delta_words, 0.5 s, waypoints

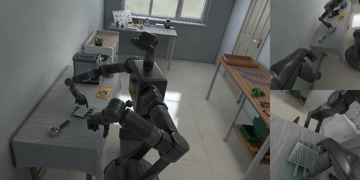R -345 1058 1395, 0 100 1, 91 1 -42, 72, tips 15 -13 123, 15 106 124, 6 43 75, -10 40 66, -21 39 59. L -93 672 694, 0 100 0, 72 0 -69, 45, tips 15 -17 124, 24 -76 125, 6 -77 126, -10 -40 66, -21 -39 60. Base. Camera 1887, 5 53 85, 100 -10 0

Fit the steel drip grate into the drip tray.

R right 4 down 56 away 1 tipaway 0 close 1t500500500i500499500m500500500r500501500l500500500 L right 0 open 1t500501500r500500500l500500500 B500500500
